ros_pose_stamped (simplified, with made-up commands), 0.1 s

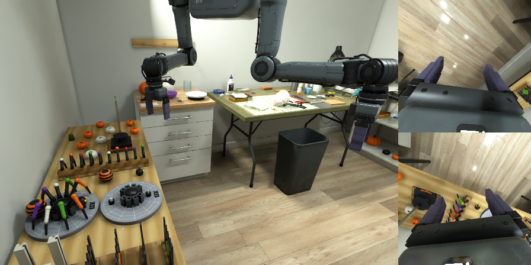R 311 -119 952, -4 3 -100, -3 100 3, 94. L 159 620 998, 6 5 -100, 99 -10 6, 94. Base. Camera 947 604 1297, -72 -55 -42, -62 79 2
right_pose: {position: {x: 0.3112, y: -0.1192, z: 0.9517}, orientation: {x: 0.014, y: -1.000, z: -0.015, w: 0.022}}
right_gripper: {position: 0.0940}
left_pose: {position: {x: 0.1589, y: 0.6203, z: 0.9982}, orientation: {x: 0.742, y: 0.670, z: 0.040, w: 0.002}}
left_gripper: {position: 0.0940}
base: {forward: 0.0000, left: 0.0000, turn_left: 0.000}

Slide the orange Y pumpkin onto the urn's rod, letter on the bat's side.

right_pose: {position: {x: 0.2901, y: -0.1630, z: 0.9357}, orientation: {x: 0.161, y: -0.986, z: -0.008, w: 0.041}}
